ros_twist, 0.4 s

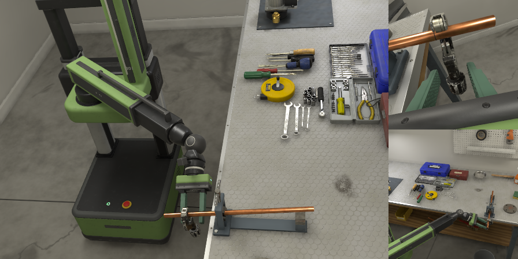R 697 557 -22, 91 5 -41, 0 -99 -11, 48. Camera 1557 883 1186, -71 -22 -67, -16 98 -15

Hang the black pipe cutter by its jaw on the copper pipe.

twist: {linear: {x: -0.145, y: -0.035, z: 0.001}, angular: {x: 0.00, y: 0.00, z: 0.00}}
gripper: {position: 0.048}
